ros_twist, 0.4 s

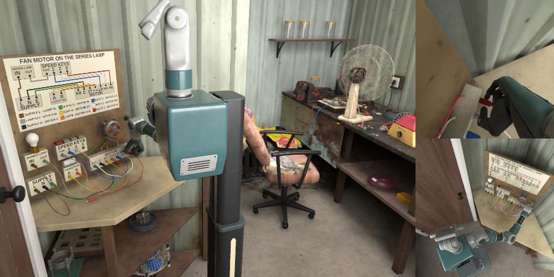R 157 -777 858, 61 -9 -79, -71 -50 -50, 8, tips 16 31 106, 18 63 108, 6 45 64, -10 42 57, -22 41 51. Base. Camera 249 788 1520, -32 -88 -35, -94 34 0

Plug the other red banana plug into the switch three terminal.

twist: {linear: {x: -0.031, y: 0.025, z: 0.032}, angular: {x: -0.04, y: 0.02, z: 0.11}}
gripper: {position: 0.010}
thumb: {thumb_x: 0.001, thumb_y: 0.003, thumb_z: -0.001}
index: {index_x: 0.000, index_y: 0.000, index_z: 0.000}
middle: {middle_x: 0.000, middle_y: -0.002, middle_z: 0.016}
ring: {ring_x: 0.000, ring_y: -0.005, ring_z: 0.017}
little: {little_x: 0.003, little_y: -0.004, little_z: 0.017}
cmd_vel: {linear: {x: 0.000, y: 0.000}, angular: {z: 0.000}}
